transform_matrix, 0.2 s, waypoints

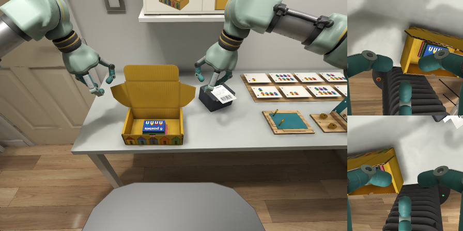R 551 -115 198, 9 21 -97, -69 -69 -21, 37, tips 0 -27 132, 23 13 132, -22 13 132. L 537 237 200, 10 -21 -97, 70 -68 21, 37, tips 0 27 132, 23 -13 132, -23 -13 132. Base. Head 0 47. Camera 106 1 530, 68 0 -74, 0 -100 0
right matrix: 0.719 -0.688 0.093 0.551 -0.690 -0.693 0.208 -0.115 -0.078 -0.214 -0.974 0.198; gripper: 0.037; thumb: 0.000 -0.027 0.132; index: 0.023 0.013 0.132; middle: -0.022 0.013 0.132
left matrix: 0.710 0.698 0.097 0.537 0.700 -0.684 -0.206 0.237 -0.078 0.214 -0.974 0.200; gripper: 0.037; thumb: 0.000 0.027 0.132; index: 0.023 -0.013 0.132; middle: -0.023 -0.013 0.132
base: 0.000 0.000 0.000
head: 0.000 0.821

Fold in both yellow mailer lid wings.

right matrix: 0.878 -0.458 0.138 0.583 -0.478 -0.853 0.209 -0.070 0.022 -0.249 -0.968 0.200; thumb: 0.000 -0.026 0.133; index: 0.023 0.013 0.133; middle: -0.023 0.013 0.133
left matrix: 0.867 0.479 0.135 0.581 0.498 -0.842 -0.207 0.218 0.015 0.247 -0.969 0.200; thumb: 0.000 0.027 0.133; index: 0.023 -0.014 0.133
head: -0.002 0.821
